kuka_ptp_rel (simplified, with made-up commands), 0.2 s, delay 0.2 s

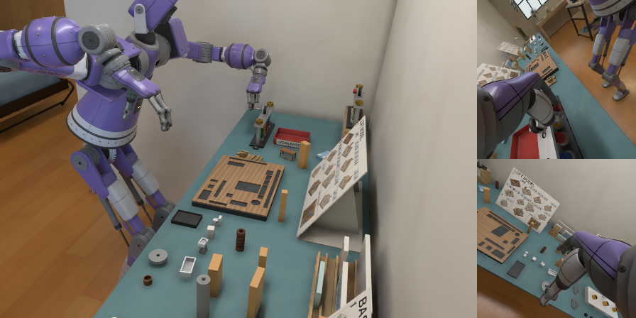R joints 92 130 -46 129 113 -62 8, 291 -419 1155, 0 0 -100, 100 0 0, 96, tips 15 -12 123, 21 106 124, 4 106 125, -13 107 122. L joints 44 74 -17 93 -68 88 96, 397 373 932, 3 -1 -100, 3 100 -1, 6, tips 15 -33 124, 16 -62 125, 7 -45 62, -10 -43 55. Torso joints 435. Base. Camera 737 -1261 1552, -20 86 -47, 96 26 6

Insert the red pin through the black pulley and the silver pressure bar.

L: PTP_REL {A1 1.85, A2 -1.24, A3 -0.77, A4 -1.23, A5 -0.97, A6 1.03, A7 0.09}
L: GRIP(0.0)
